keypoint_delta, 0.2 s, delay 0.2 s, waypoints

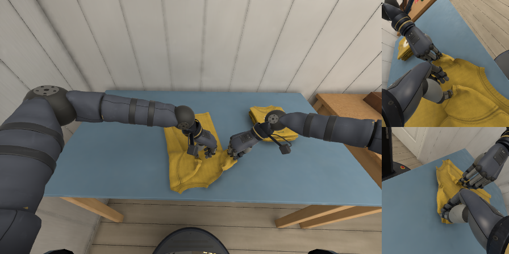R 198 549 317, 0 100 0, -98 0 -17, 0, tips 14 41 125, 18 54 126, 3 52 125, -12 47 122, -28 49 110. L 47 509 304, -17 99 -2, -97 -17 -15, 25, tips 15 -26 124, 21 -66 125, 4 -67 125, -13 -67 122, -28 -69 109. Base. Head 0 48. Camera 575, 0 74 67, 100 0 0

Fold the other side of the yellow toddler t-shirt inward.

R493474500499500500499500500t504526489i501484494m501495498r500500500l500501500 L446473513513505511523498513t500500500m500500500l500501500 B500500500 E499495
